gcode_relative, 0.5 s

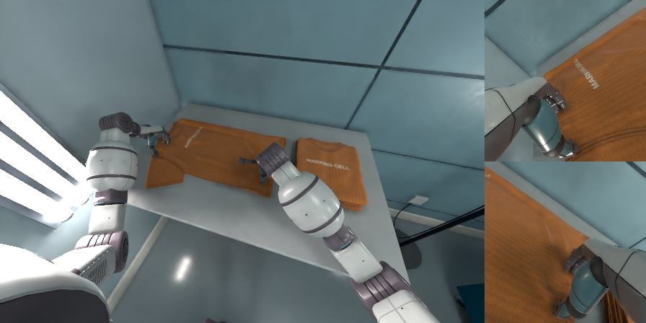R 680 60 21, 1 1 -100, 100 1 1, 72, tips 21 12 153, 30 104 155, 5 104 154. L 686 614 21, 2 0 -100, -100 -1 -2, 71, tips 21 -12 153, 30 -104 155, 5 -104 154. Base. Head 17 49. Camera 204 22 624, 63 20 -75, 30 -96 0

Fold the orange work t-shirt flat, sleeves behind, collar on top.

T1 G91 G1 X1.5 Y0.0 Z0.8 A0.0 B0.0 C0.0 S66.3
T1 M100 (thumb) 0.5 5.4 -0.2
T1 M100 (index) 0.1 -3.1 0.0
T1 M100 (middle) 1.0 -0.1 -0.1
T2 G91 G1 X0.7 Y0.2 Z0.0 A0.3 B-0.2 C0.0 S66.0
T2 M100 (thumb) 0.7 -5.0 0.6
T2 M100 (index) 0.0 3.0 0.0
T2 M100 (middle) 0.1 1.8 0.1
